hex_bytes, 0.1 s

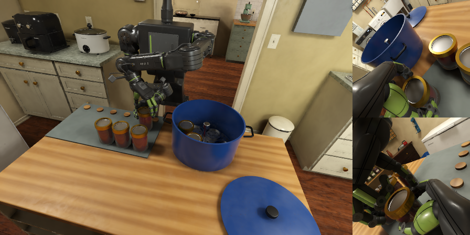R -128 521 692, 6 31 -95, -100 1 -6, 61, tips 17 8 125, 24 85 126, 7 85 125, -10 43 56, -22 41 51. L -128 479 686, 1 100 0, -86 1 51, 82, tips 15 2 125, 24 -95 125, 6 -95 125, -10 -40 66, -22 -39 60. Base. Camera 596, 3 60 80, 100 -5 0

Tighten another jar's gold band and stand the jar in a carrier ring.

8088077FD80080080084B80080080080080080080080080080080080080080080080080080080080080063D800800800800800800800800800800800800800800800800800800
